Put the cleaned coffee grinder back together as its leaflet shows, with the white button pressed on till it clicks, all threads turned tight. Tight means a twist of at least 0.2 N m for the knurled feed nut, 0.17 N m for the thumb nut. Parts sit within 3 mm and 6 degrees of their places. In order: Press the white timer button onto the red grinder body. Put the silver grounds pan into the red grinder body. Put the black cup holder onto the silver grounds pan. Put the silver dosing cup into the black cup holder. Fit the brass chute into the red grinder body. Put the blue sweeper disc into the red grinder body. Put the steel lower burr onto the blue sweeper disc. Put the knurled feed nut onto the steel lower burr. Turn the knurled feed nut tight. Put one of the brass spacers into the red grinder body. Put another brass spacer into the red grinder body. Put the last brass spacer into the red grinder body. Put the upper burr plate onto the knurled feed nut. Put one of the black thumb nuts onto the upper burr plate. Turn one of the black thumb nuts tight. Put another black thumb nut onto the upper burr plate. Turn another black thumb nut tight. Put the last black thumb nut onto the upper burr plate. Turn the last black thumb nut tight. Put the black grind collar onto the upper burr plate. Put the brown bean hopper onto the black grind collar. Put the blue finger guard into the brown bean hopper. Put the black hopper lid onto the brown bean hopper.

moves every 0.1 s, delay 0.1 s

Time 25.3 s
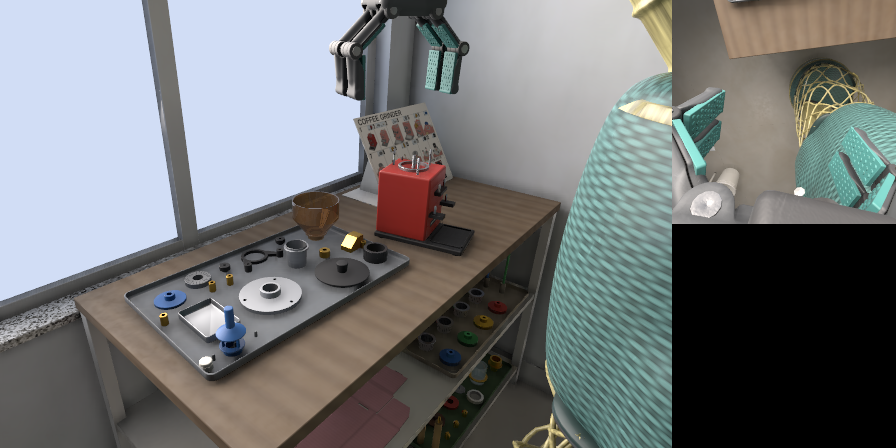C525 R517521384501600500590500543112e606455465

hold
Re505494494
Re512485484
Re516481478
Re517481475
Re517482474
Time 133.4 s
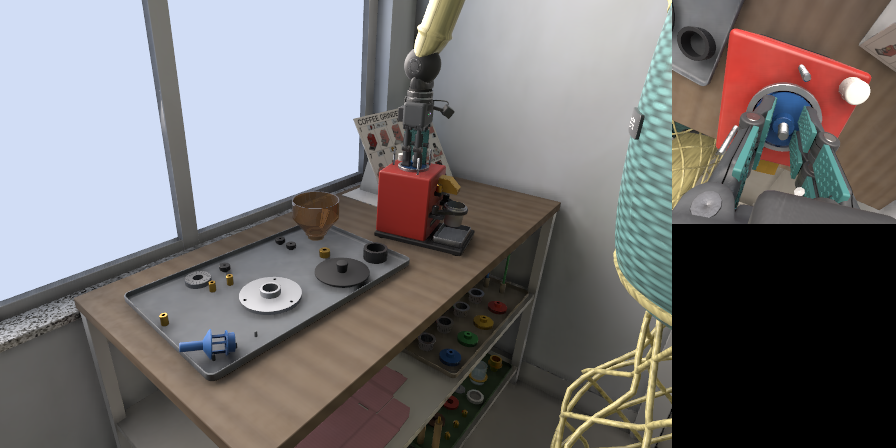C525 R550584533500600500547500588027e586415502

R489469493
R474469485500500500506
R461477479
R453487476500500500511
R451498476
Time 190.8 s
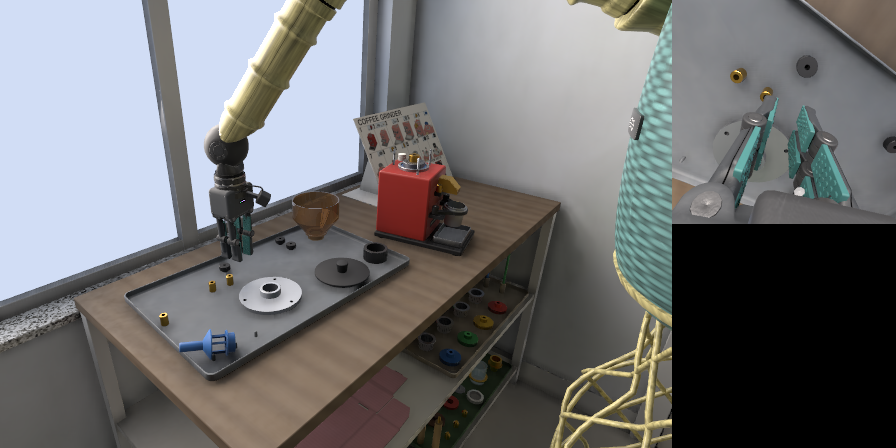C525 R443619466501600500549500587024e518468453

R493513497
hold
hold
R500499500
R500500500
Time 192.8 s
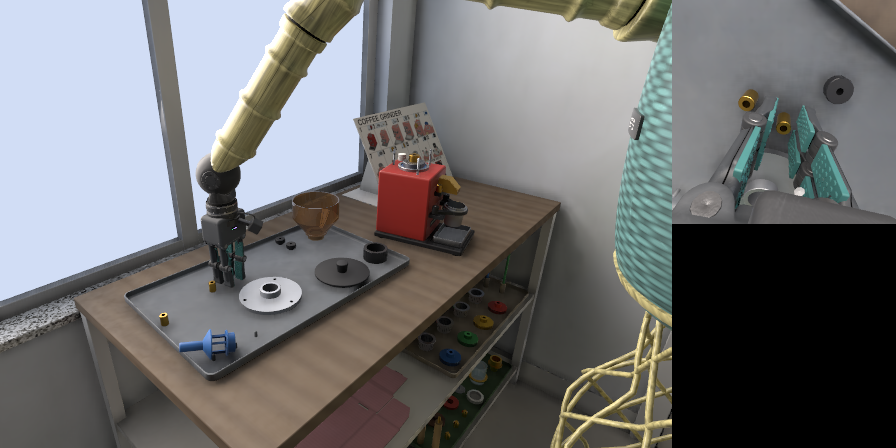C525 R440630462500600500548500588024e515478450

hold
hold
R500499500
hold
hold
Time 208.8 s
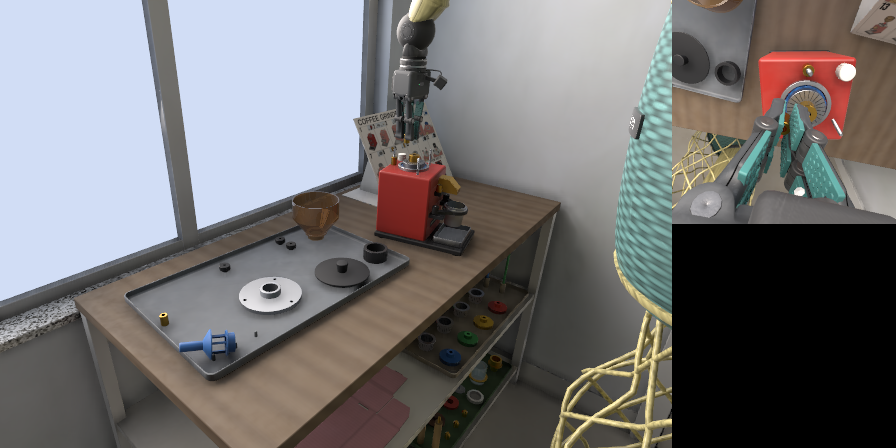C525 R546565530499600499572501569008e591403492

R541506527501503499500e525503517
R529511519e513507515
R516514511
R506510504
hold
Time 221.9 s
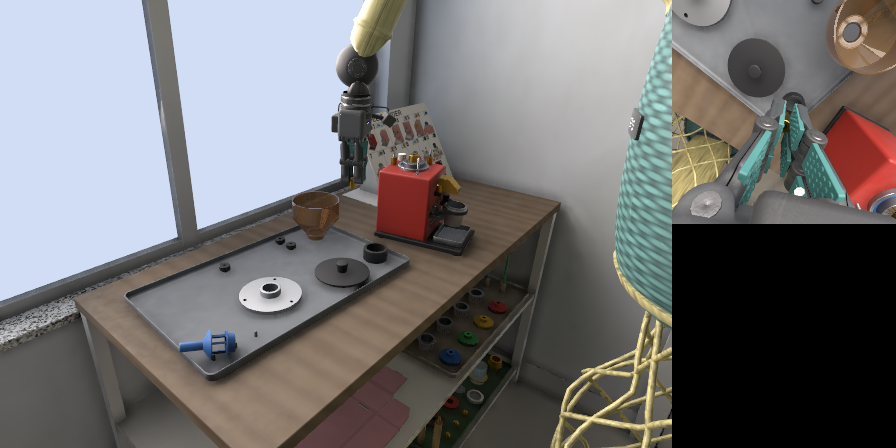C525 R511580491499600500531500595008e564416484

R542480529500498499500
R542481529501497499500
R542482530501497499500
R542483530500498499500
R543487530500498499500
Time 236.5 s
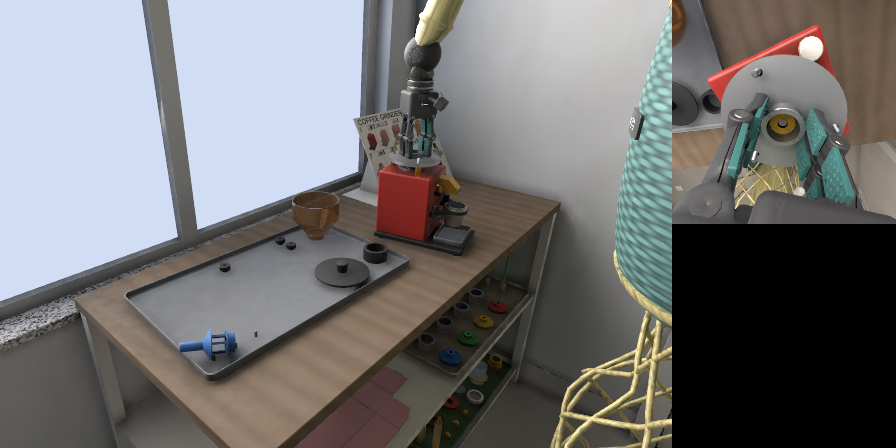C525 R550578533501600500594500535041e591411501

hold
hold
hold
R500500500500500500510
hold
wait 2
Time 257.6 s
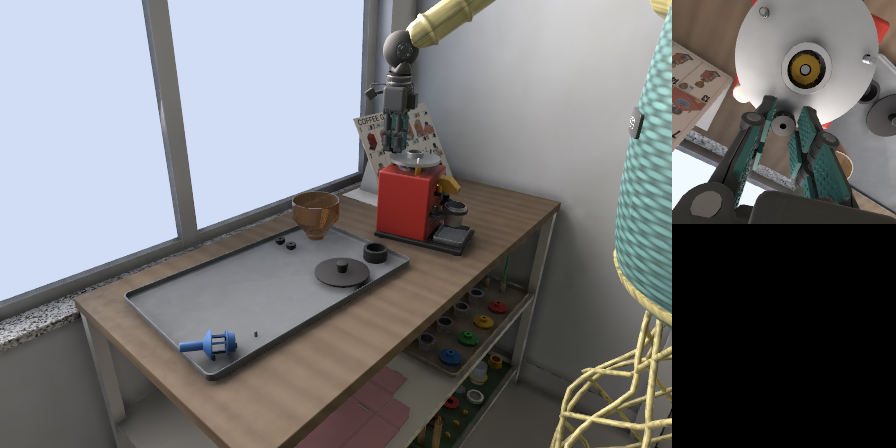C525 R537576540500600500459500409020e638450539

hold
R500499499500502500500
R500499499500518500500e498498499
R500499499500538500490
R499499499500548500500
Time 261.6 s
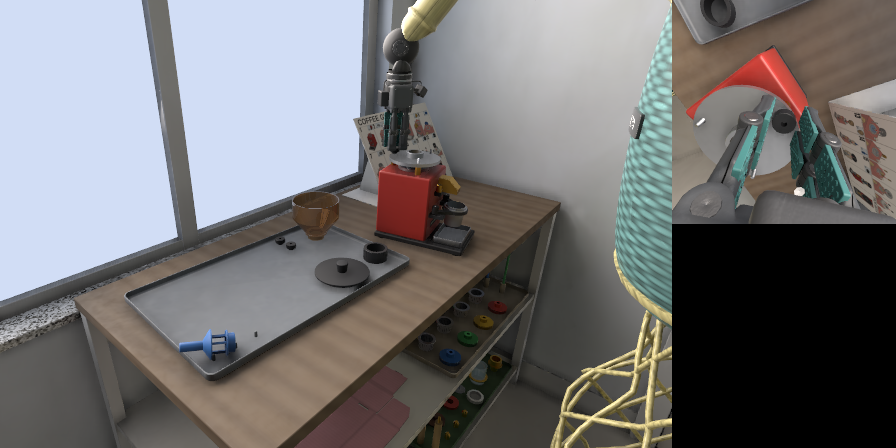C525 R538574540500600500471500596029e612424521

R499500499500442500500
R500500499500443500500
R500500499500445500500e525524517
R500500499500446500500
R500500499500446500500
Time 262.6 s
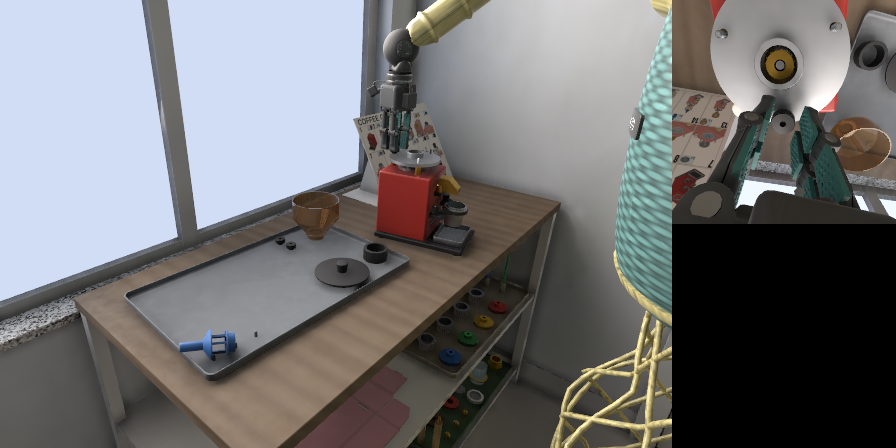C525 R537575540500600500432500427029e636448538

R499502499500475500500e506512505
R500500500500492500500
hold
hold
R500499499500501500483
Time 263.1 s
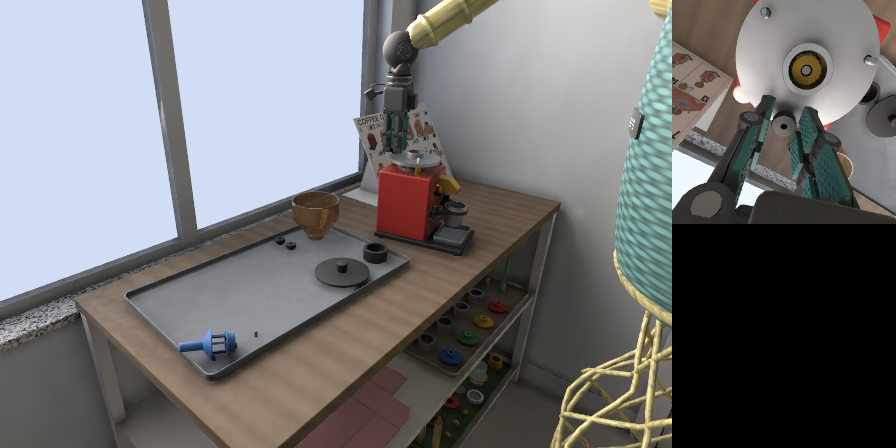C525 R537576540500600500459500409029e639452540

R500499499
hold
hold
R499499499500506500500
R500500499500525500500
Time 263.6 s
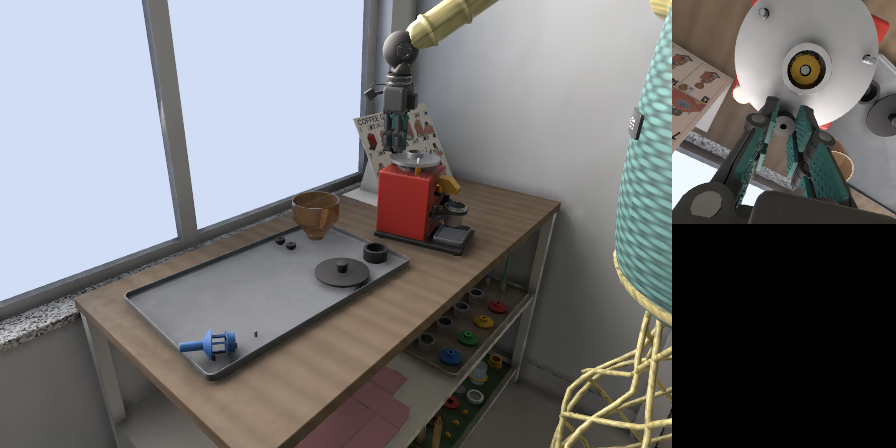C525 R537576540500600500457500410020e639452540

R500500499500543500500
R500500499500551500500e489484493
R499500499501553500500
R500499499501553500500e486483491
R499499499500553500500
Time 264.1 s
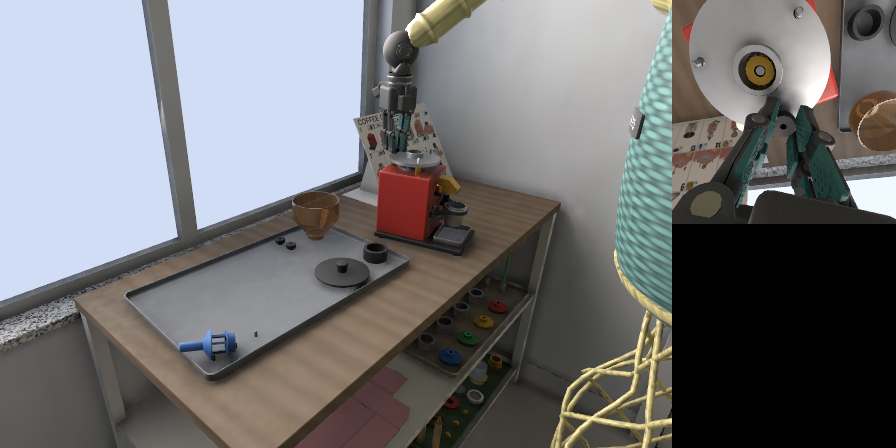C525 R538576540500600500404500473020e633445537

R500499499500553500500
R499499499500555500500e479477486
R499499499500556500500e478478485
R499499499501555499500e475478483
R500499499501556499500
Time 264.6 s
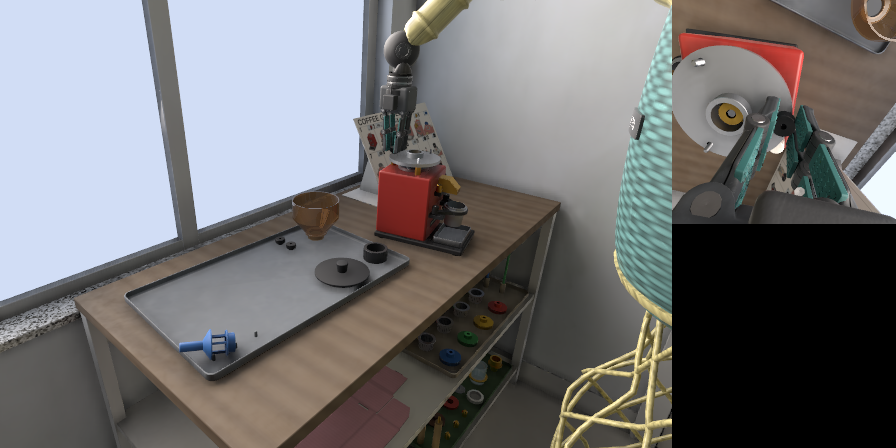C525 R538576540499600500428500569020e624434530

R499499499500557500500
R499499499500558500500
R500499499500558499500e465479475
R500499499500558499500
R500499499500558499500e465483473
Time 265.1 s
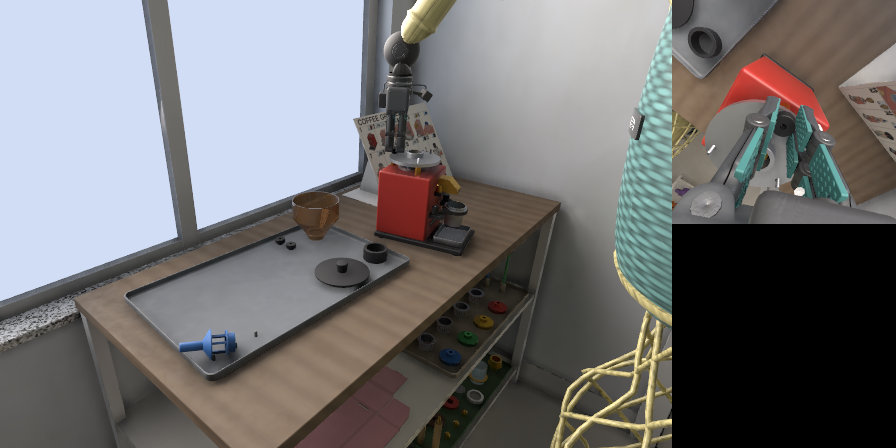C525 R537576540499600499518501598020e607422518

R500499499500558499500
R500499499501558499500e465489473
R499499499500558499500
R500498499500558499500
R500498499500558499500
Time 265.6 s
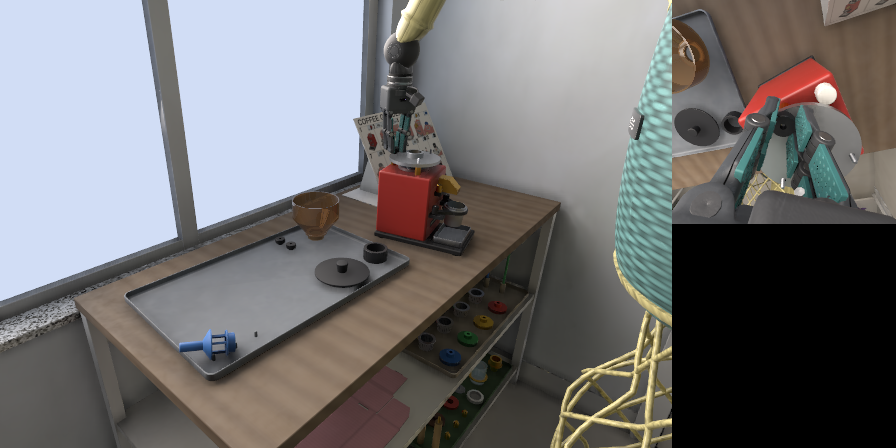C525 R537576540499600499599501516020e590416505

R500498499500558499500
R499497499501549499510
R499494499501526499509
R500493499500498499500
R501497499500468499500e519499514
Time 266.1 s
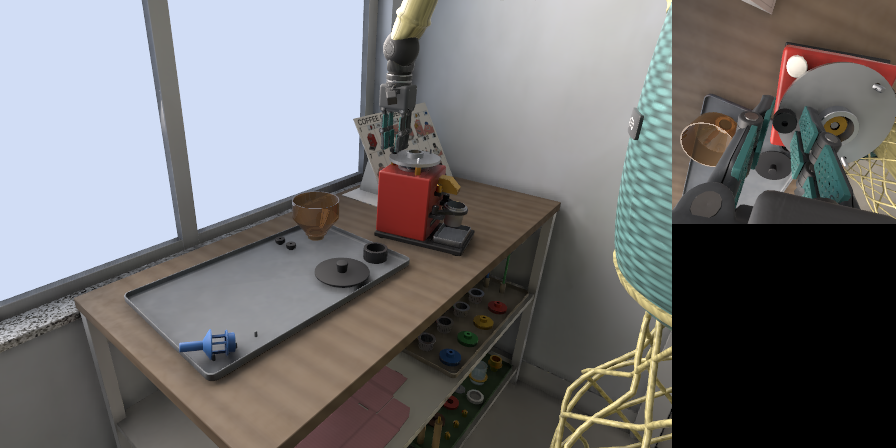C525 R537575540499600500581501442029e576413492

R501500501500448499500
R501501501500442500500
R500500500500442500500
R500499498500442500500
R500499499500442500500
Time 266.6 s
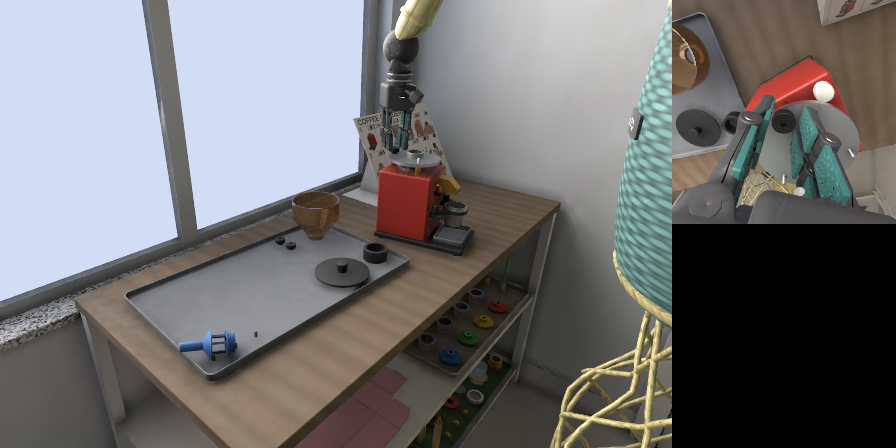C525 R537575540500600500593500536029e589414503

R500500500500442500500e535513528
R500500500500442500500
R500501500500442500500
R500500499500442500500e535520527
R499499498500442500500
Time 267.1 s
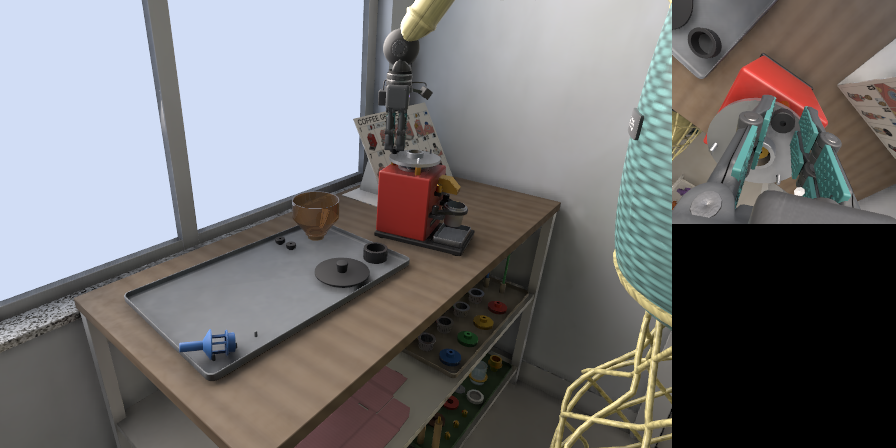C525 R537575540500600500508500600029e607421517

R500500499500443500500
R500500500500444500500e530525522
R499500499500444500500
R499500499500445500500e524524517
R500500499500445500500
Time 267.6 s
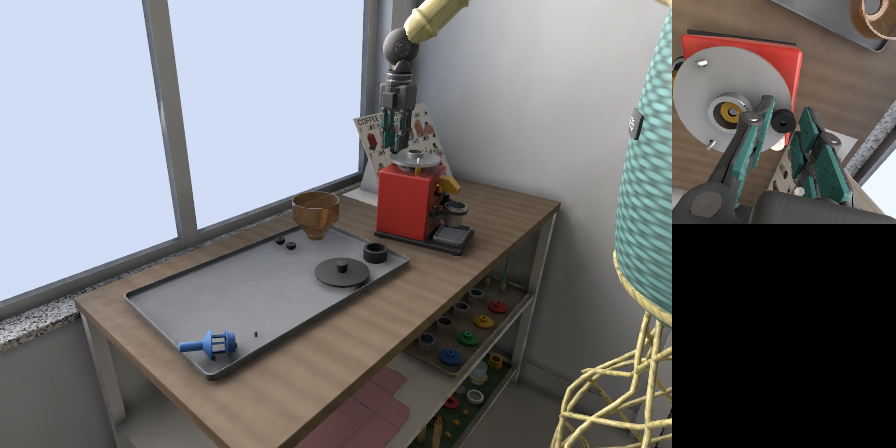C525 R537575540500600500422500562029e624434530

R500500499500446500500e519523514
R500500499500447500500
R500500499500447500500e514519510
R500500499500447500500
R500501499500448500500e511518508
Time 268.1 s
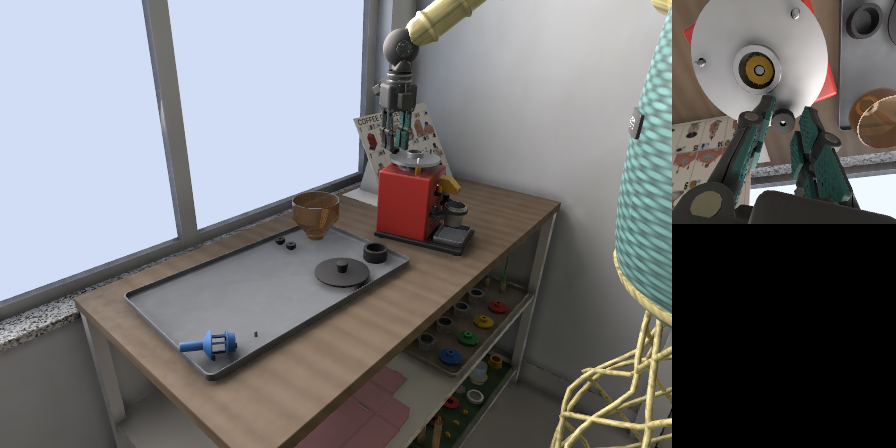C525 R537575540500600500411500455029e635445537

R500503499500449500500
R500504500500459500500e506514505
R499502499500479500500e502508503
hold
R500499499
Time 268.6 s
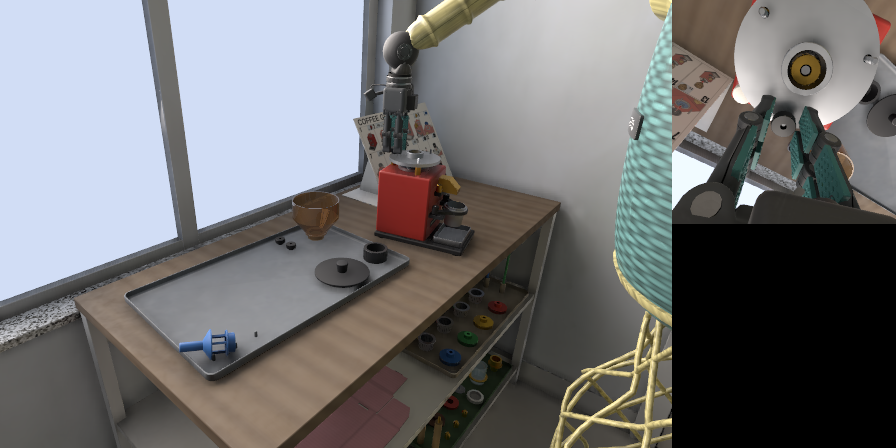C525 R537576540500600500459500409029e639453540

hold
R500499499500500500483
hold
hold
hold
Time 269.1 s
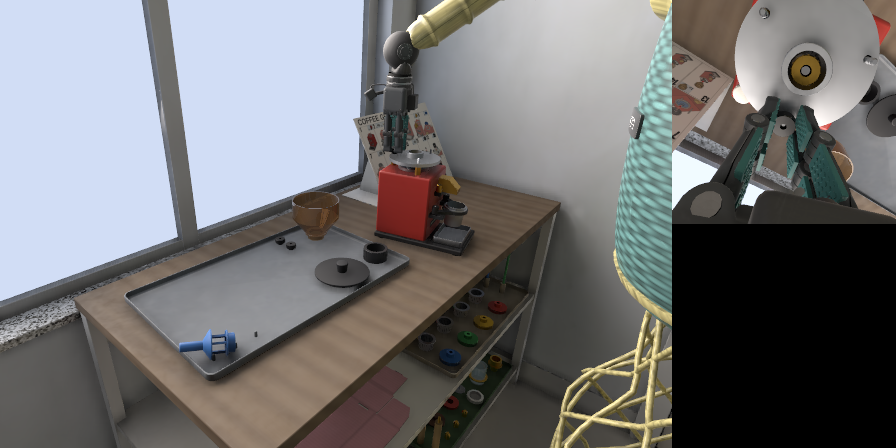C525 R538576540500600500459500409020e639453540

R499500499500510500500
R499500499500530500500
R499500499500545500500e492489495
R499500499500551500500
R500500499500553500500e488485493
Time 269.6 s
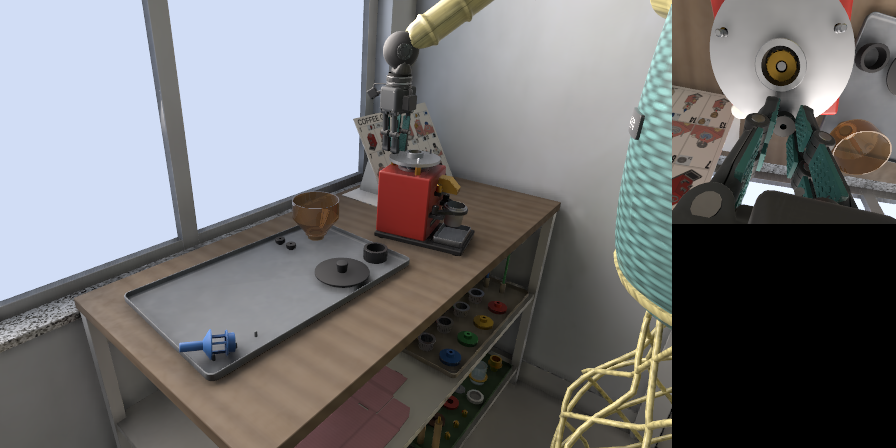C525 R538576540500600500420500440020e637449539

R500500499500554500500
R499500499500553500500e484481490
R499500499500553500500e483481489
R499500499500553500500
R500500499500554500500e479479486
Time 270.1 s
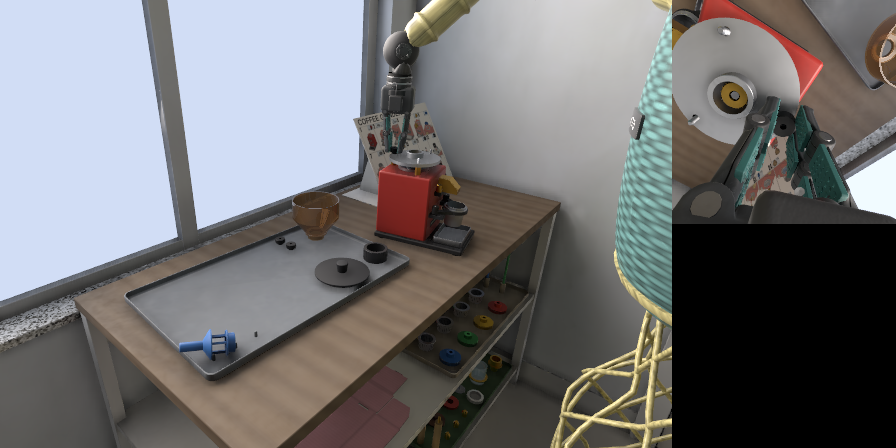C525 R538576540500600500407500536020e629440534

R499500499501555500500e477479484
R500500499501556499500
R499499499500557499500
R499499499500558500500
R500499499500558499500e467479476
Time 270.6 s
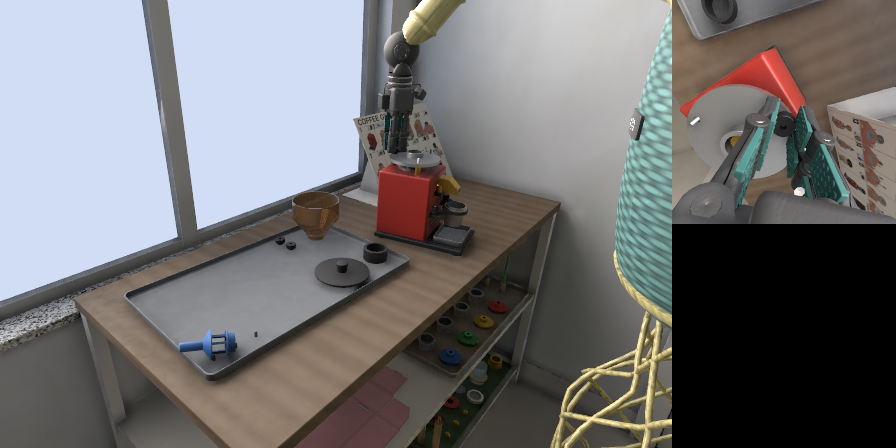C525 R537576540499600500487500599020e615428524

R500499499500558499500
R500499499500558499500
R500499499500558499500e465485474
R500499499501558499500
R500499499500558499500e466490473
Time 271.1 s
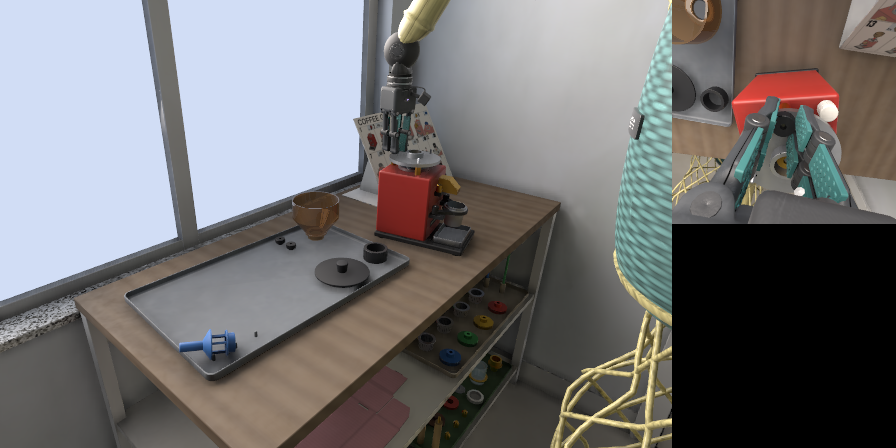C525 R537576540499600499584501555020e597418511

R500499499500558499500
R500499499500558499500e468495474
R500499499500558499500
R499497499500547499510
R499494499501524499509
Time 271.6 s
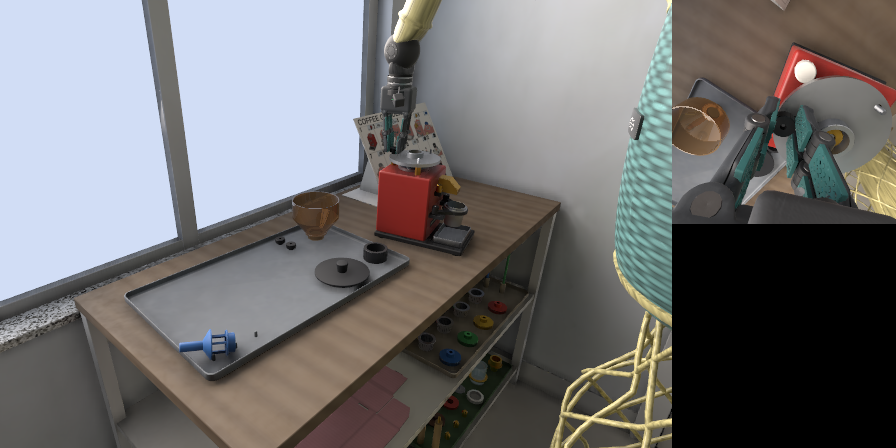C525 R537577540499600499587501451020e581414497

R500492499501495499500e503496498
R501496499500467499500
R502500500500451499500
R500501501500446500500
R499500500500445500500
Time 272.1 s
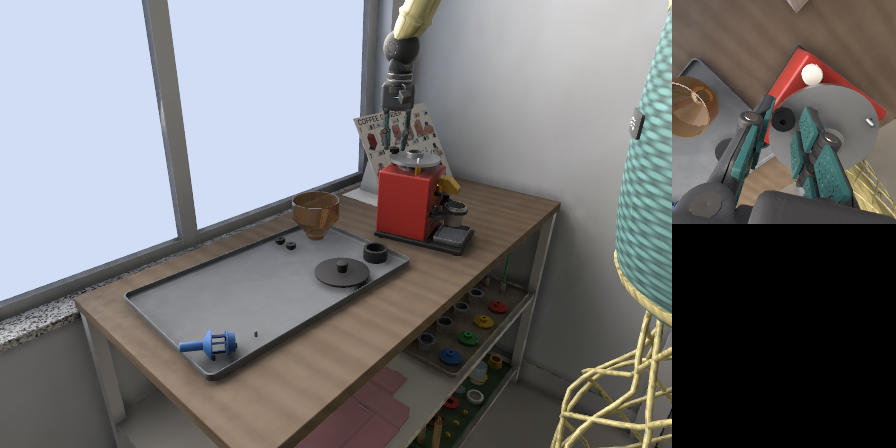C525 R538575540500600500599500490029e583413498

R500499499500445500500e532508526
R500499499500446500500
R500500500500446500500
R500500500500446500500e533514526
R500500499500446500500
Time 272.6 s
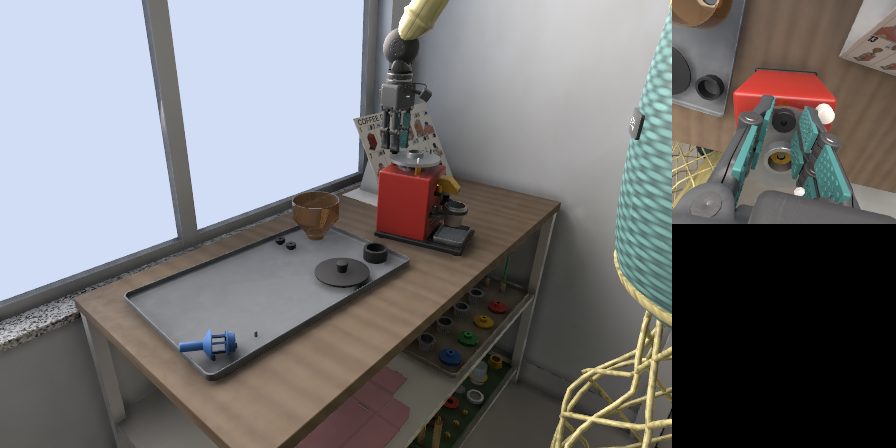C525 R537575540500600500558500581029e600418512

R500500499500446500500
R500500499500446500500e532522525
R500500499500446500500
R500500500500445500500
R499501499500445500500e526525520
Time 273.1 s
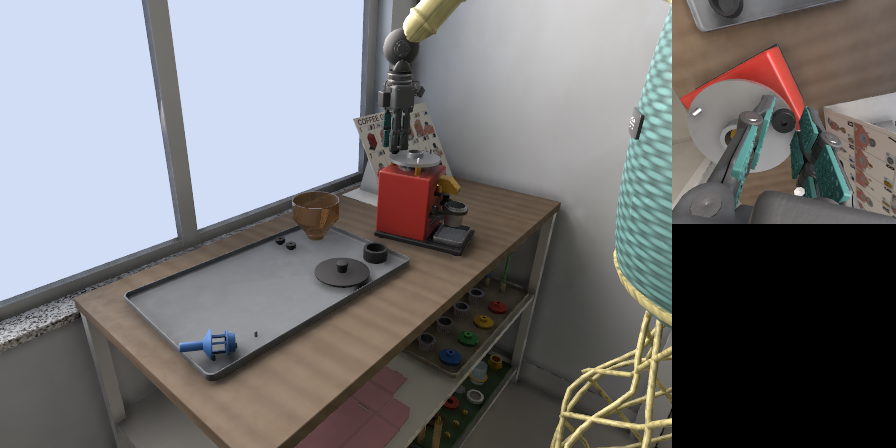C525 R538575540500600500469500595029e618428525

R499504499500446500500
R500505499500457500500
R500503499500478500500
R500501499
hold
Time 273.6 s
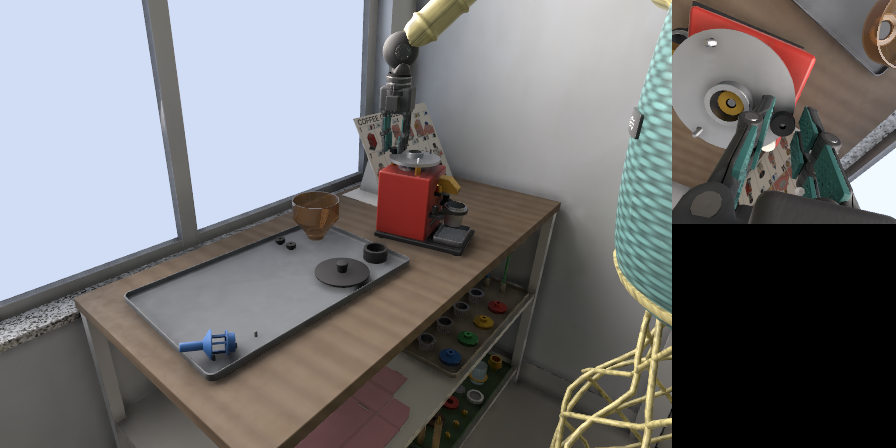C525 R537576540500600500409500542029e627438533

hold
R500500499500500500483
hold
hold
hold
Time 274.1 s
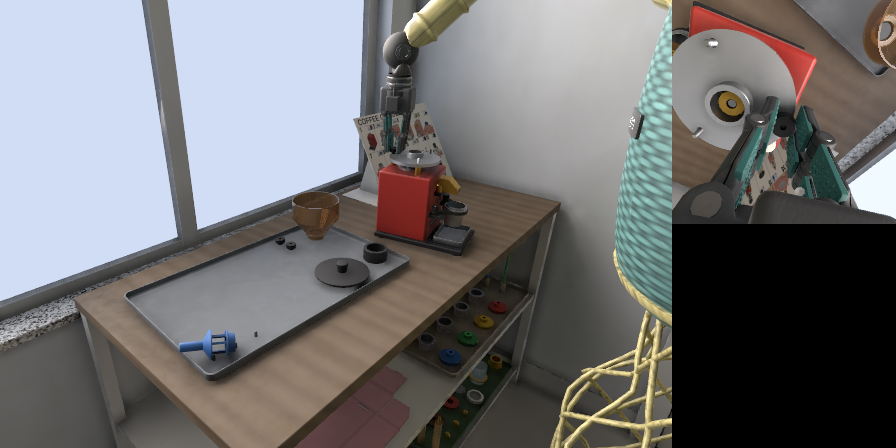C525 R537576540500600500409500541020e627438533

R500499499500511500500e499498499
R500499499500532500500
R500499499500548500500e481481486
R499499499501554500500
R499499499501555500500e473477481
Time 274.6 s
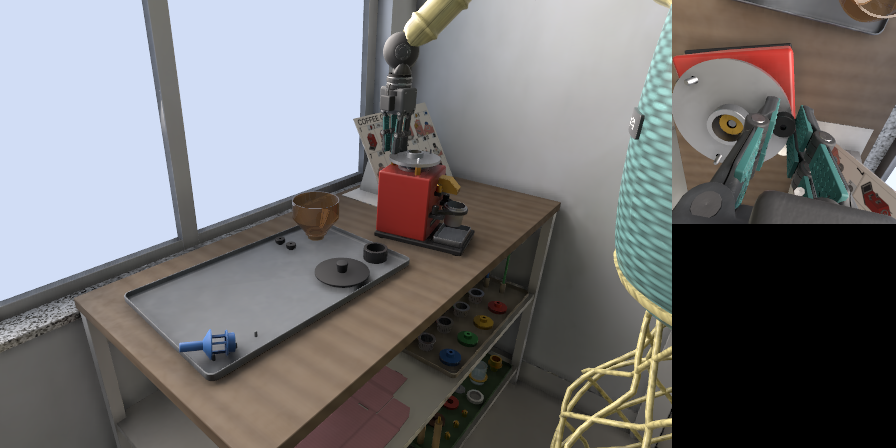C525 R537577540499600499442500582020e623434530

R500499499500555500500
R500499499500555500500
R500499499500555499500
R500499499500554499500e467483475
R500498499500554499500
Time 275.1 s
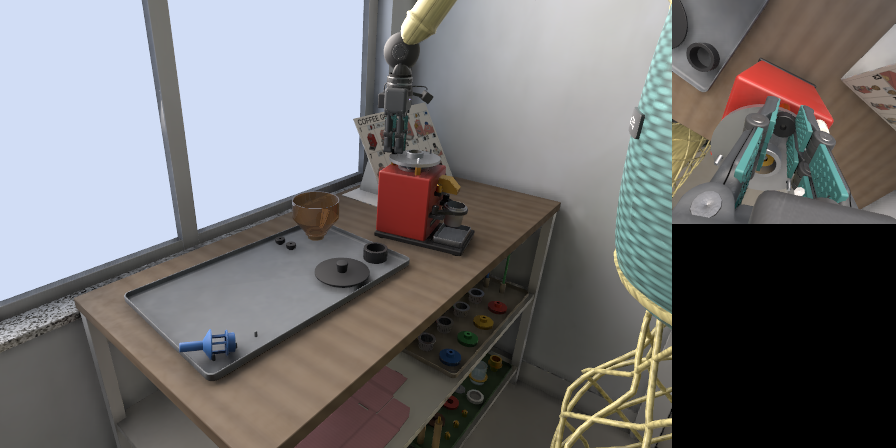C525 R537577540499600500543501590020e607422518

R500498499500554499500
R500498499500554499500e468489475
R500498499500555499500
R500498499500555499500e470493476
R500498499501554499500
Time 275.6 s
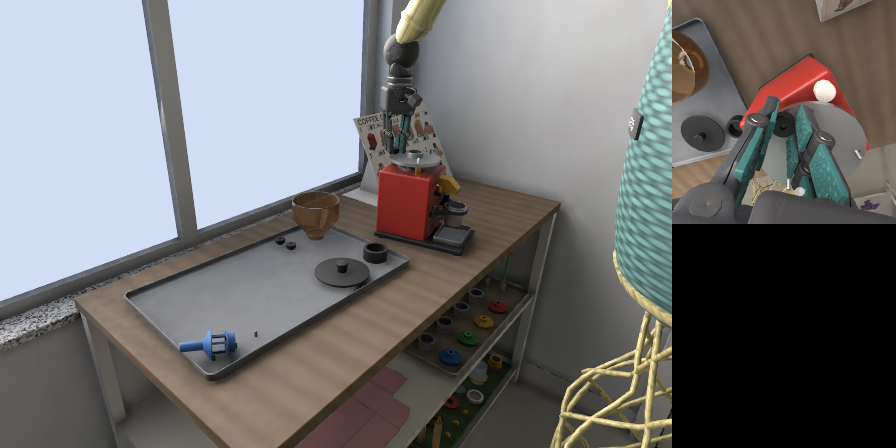C525 R537577540499600499600501508020e590416505

R500498499501554499500
R499496499500544499510
R500493499500522499509
R500491499501494499500e505495499
R501496499501465499500e519499513
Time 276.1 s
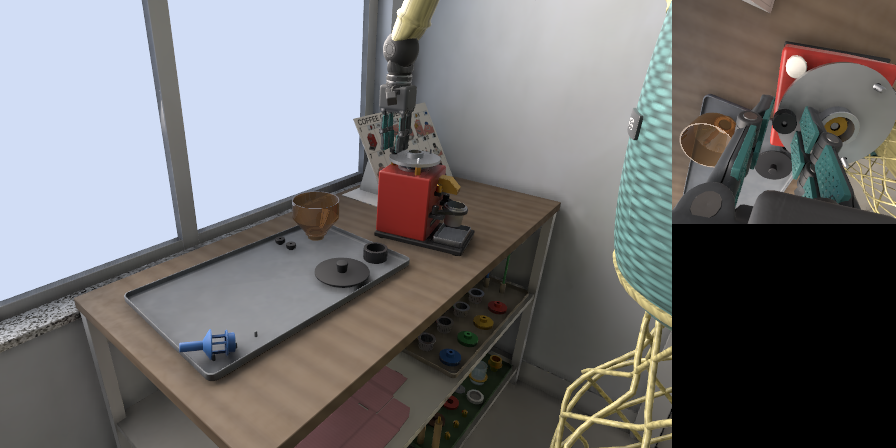C525 R537575540500600500581500442029e578414495

R501500500500448500500e527503522
R500501501499442500500
R500500500500441500500
R500500499500442500500
R500499498500443500500e534511527
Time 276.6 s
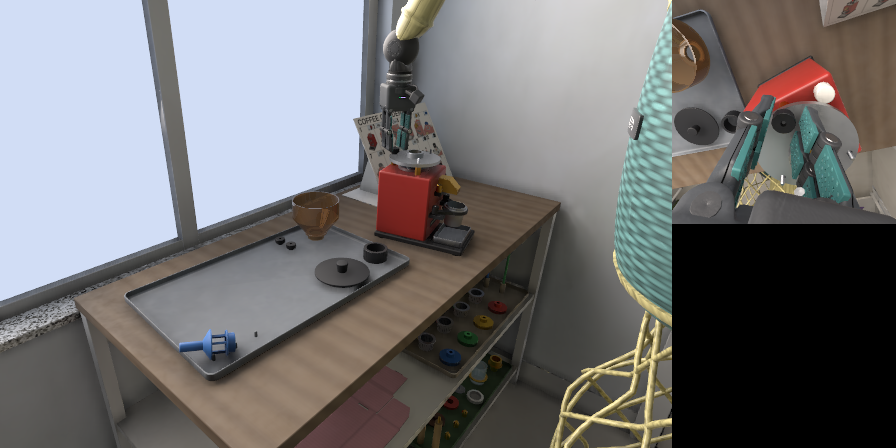C525 R537575540500600500593500538029e592415505

R499499499500443500500
R500500500500442500500
R500501500500442500500e536520527
R500500499500442500500
R500499499500443500500
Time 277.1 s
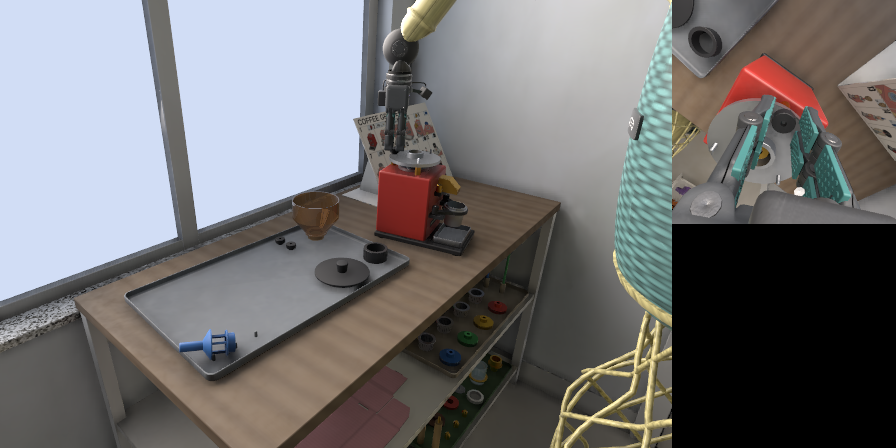C525 R537575540500600500518500598029e610423520

R500499499500443500500e530524523
R499500499500444500500
R500502500500445500500
R500505499500445500500e521525516
R499506499500452500500e518525515
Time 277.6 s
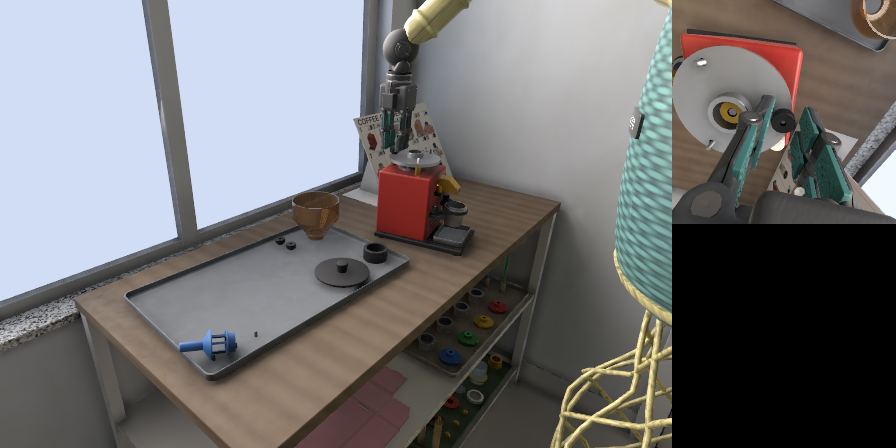C525 R537575540500600500416500554029e625435531

R500504499500473500500e509514508
R500500499500492500500e502503502
hold
hold
hold
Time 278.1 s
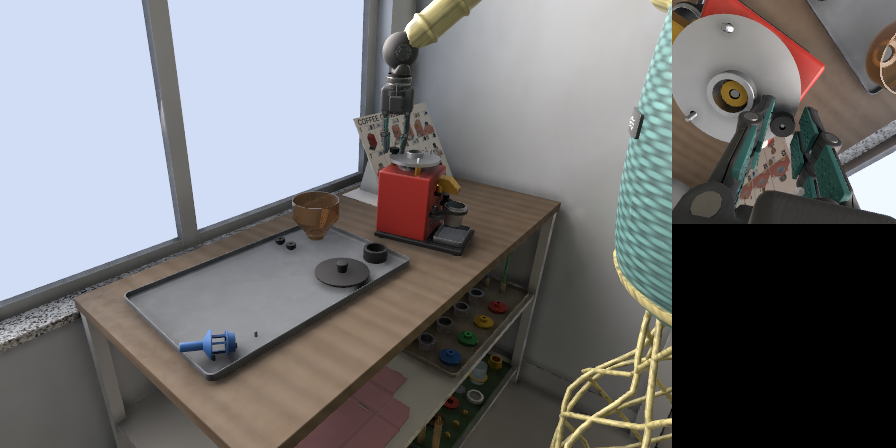C525 R537576540500600500402500521029e630442535

R500500500
R500501501
hold
hold
R500499499500500500483
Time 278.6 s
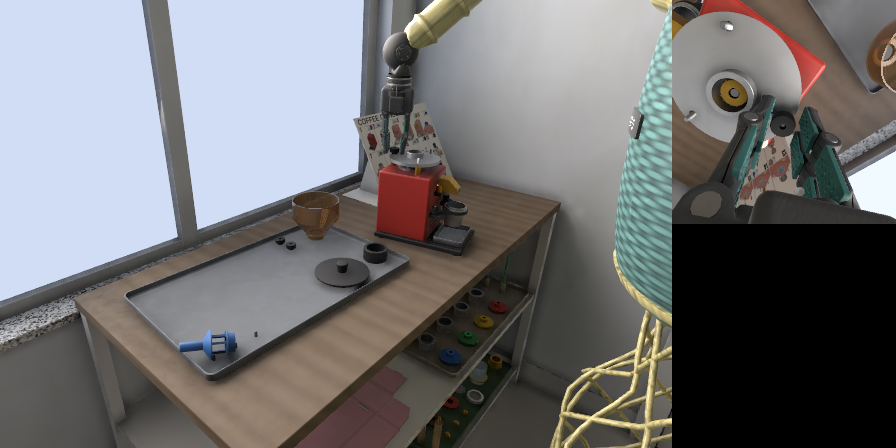C525 R537577540500600500402500522029e630442535

hold
hold
hold
R499499500
R499499500500516500500
R499499500500538500500
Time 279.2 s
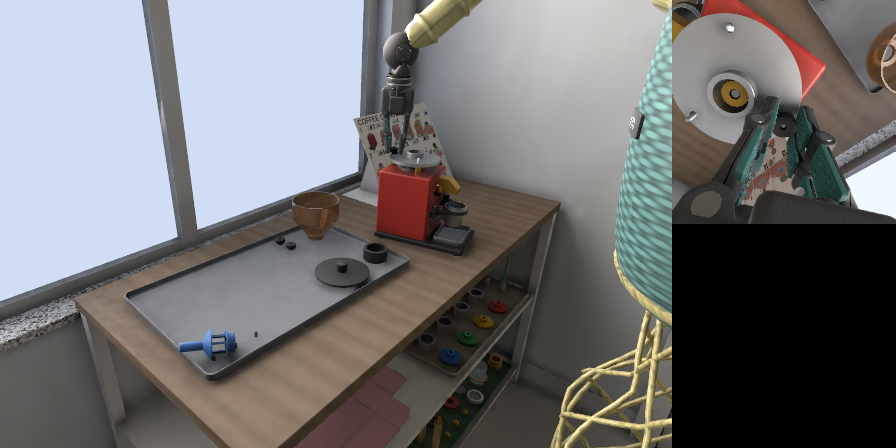C525 R538577540500600500402500522020e630442535

R499499500500550500500e481480487
R499499500500555500500
R499499500501557500500e475477482
R499499500501557499500
R499499500500558499500
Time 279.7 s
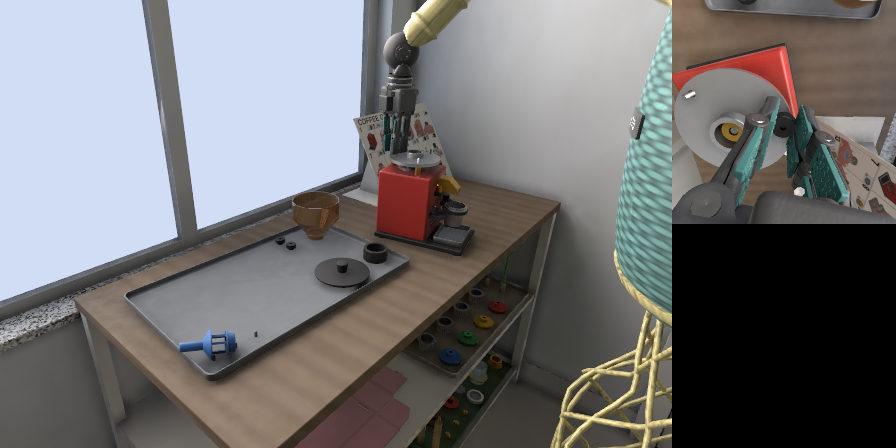C525 R538577540499600500456500590020e620432528

R499499500501559500500
R500498500501559500500e465478474
R500498500501559499500
R500498500501552499500
R499500500500480500500
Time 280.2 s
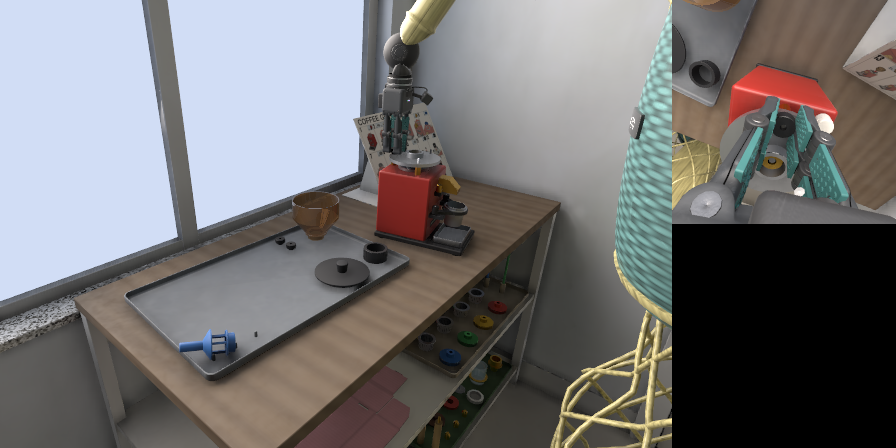C525 R537577540499600499560501580020e603421516

hold
R501500500
hold
hold
R499497499500498500510
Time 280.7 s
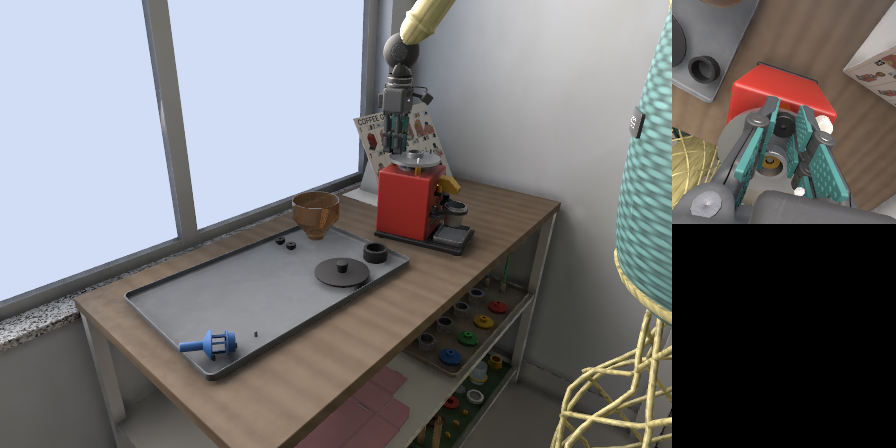C525 R537577540499600499547501588020e605422517

R499494499500498500507e506498500
R497486498e507494498
R493482496500498500500e506492496
R480482491501492500500e499496496
R468485486501485500500e491501497
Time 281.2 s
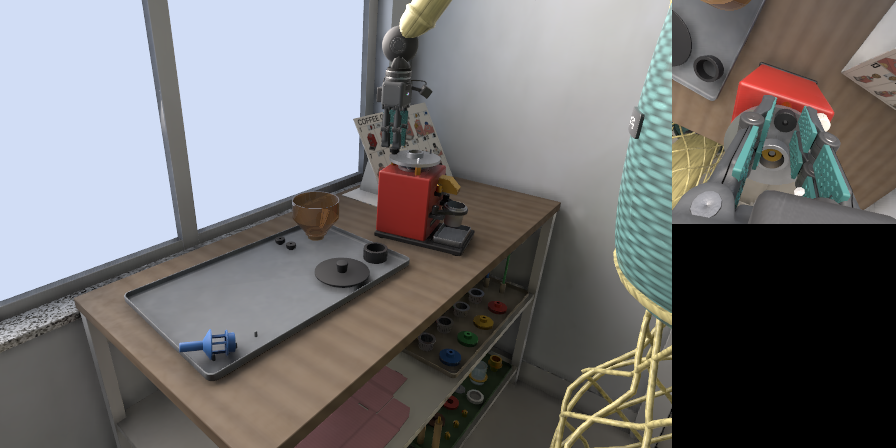C525 R536572539499600499545501589027e607420516

R462492485500482500500
R462500484500482499500
R463507484500482500500
R462511484500482500503
R462517485500482500500
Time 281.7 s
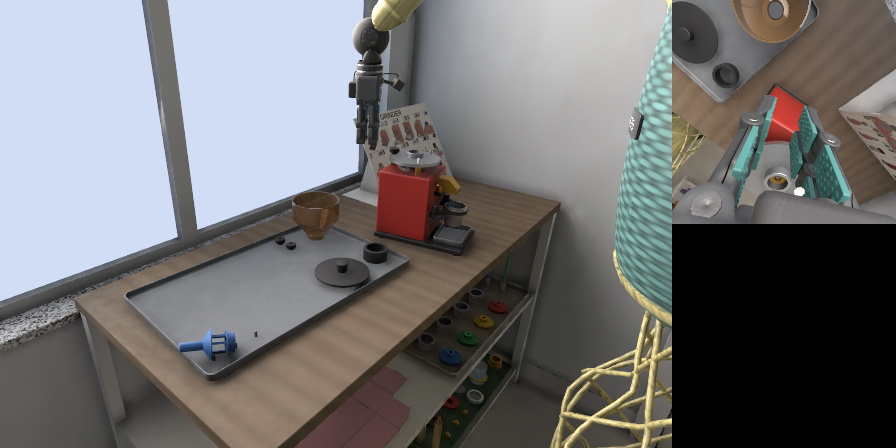C525 R516569531500600500515500599027e597424516

R462522485500482501500
R462524484500482501500
R463525484500482501500e470529502
R462525484500481501500e470531501
R462525485500481501500e469530498
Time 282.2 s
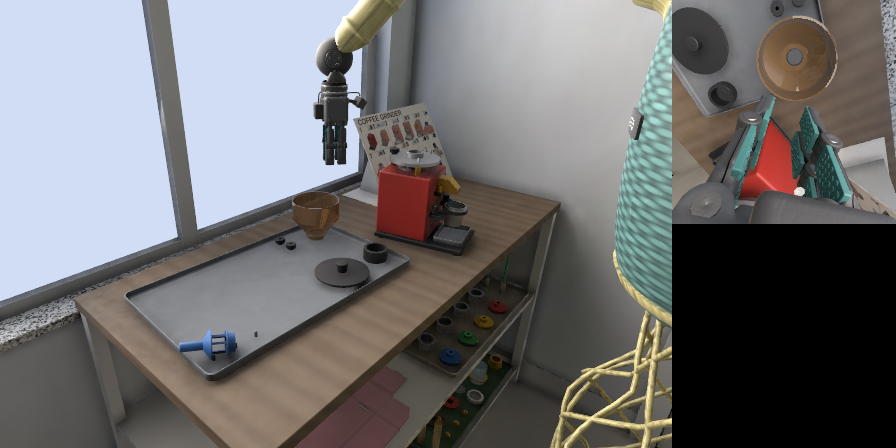C525 R495581523501600500480500598030e580437516

R463526485501482501500e469530496
R463527484501482501500
R462528484500482501500
R462529485500482501500
R465533486500483501500
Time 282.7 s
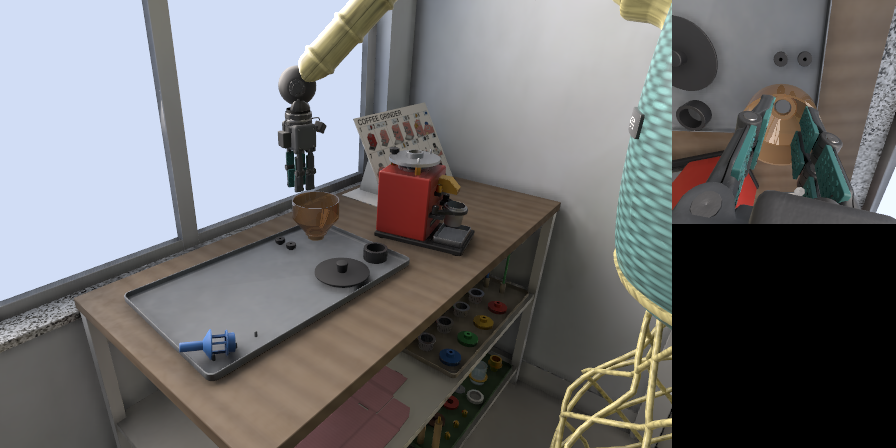C525 R474596514501600500447500585030e562455513

R469537488501486501500
R480544492501492501500
R491548496e484538495
R498541500e491532499
R500530501
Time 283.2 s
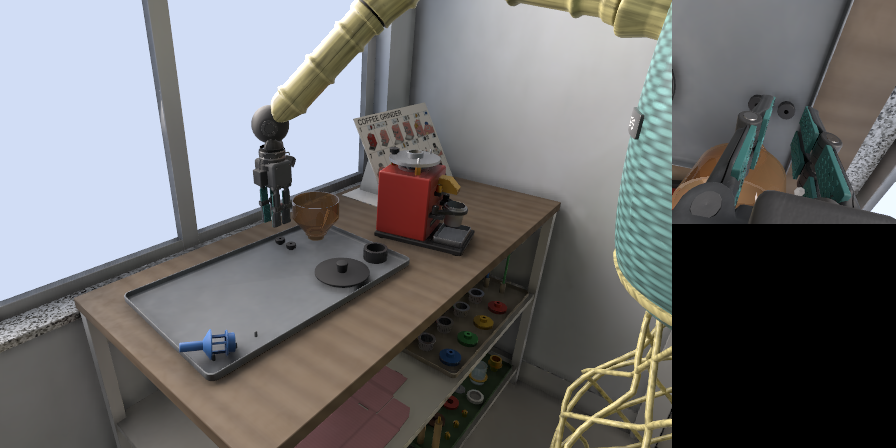C525 R461618508501600500431500572030e548477508

R500515501
R501505499
R501499500
hold
hold
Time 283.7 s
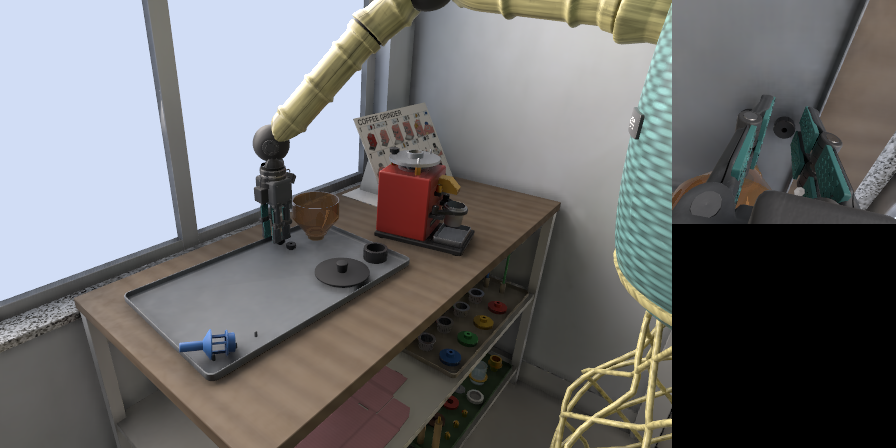C525 R461626508500600500431500572030e546483508

hold
R500500500
R501500502
R502501504
R503501505
